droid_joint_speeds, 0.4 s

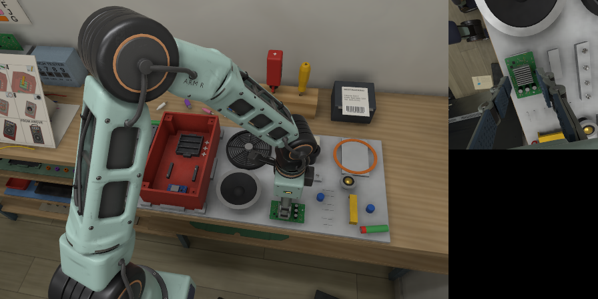R joints 17 32 -31 120 29 35 -157, 333 -280 72, 0 0 -100, 100 -2 0, 46. Torso joints 397. Base. Camera -47 -259 862, 55 17 -82, 17 -98 -9

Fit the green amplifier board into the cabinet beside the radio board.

[0.07, 0.05, 0.08, 0.00, 0.00, -0.07, -0.01, 0.67, 0.001, 0.000, 0.000, 0.000]
